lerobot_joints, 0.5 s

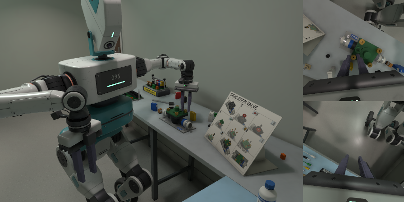R joints 118 74 -109 127 -80 91 -138, 345 -311 147, 0 0 -100, -17 99 0, 39. L joints 108 107 -104 135 -91 97 -42, 255 419 100, -1 0 -100, -94 -33 0, 25. Torso joints 197. Base. Camera 881 -604 616, -61 70 -36, 76 65 -2
{"right_j1.pos": 117.5, "right_j2.pos": 74.3, "right_j3.pos": -109.3, "right_j4.pos": 127.3, "right_j5.pos": -80.0, "right_j6.pos": 91.3, "right_j7.pos": -137.8, "right_grip.pos": 31, "left_j1.pos": 108.5, "left_j2.pos": 106.6, "left_j3.pos": -104.1, "left_j4.pos": 134.6, "left_j5.pos": -91.1, "left_j6.pos": 96.6, "left_j7.pos": -42.0, "left_grip.pos": 20, "t1.pos": 196.7, "forward.pos": 0.0, "left.pos": 0.0, "turn_left.pos": 0.0}

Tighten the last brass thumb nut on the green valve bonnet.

{"right_j1.pos": 117.5, "right_j2.pos": 74.3, "right_j3.pos": -109.3, "right_j4.pos": 127.3, "right_j5.pos": -80.0, "right_j6.pos": 91.3, "right_j7.pos": -137.8, "right_grip.pos": 31, "left_j1.pos": 108.4, "left_j2.pos": 106.8, "left_j3.pos": -104.0, "left_j4.pos": 134.7, "left_j5.pos": -91.1, "left_j6.pos": 96.5, "left_j7.pos": -41.9, "left_grip.pos": 8, "t1.pos": 196.7, "forward.pos": 0.0, "left.pos": 0.0, "turn_left.pos": 0.0}
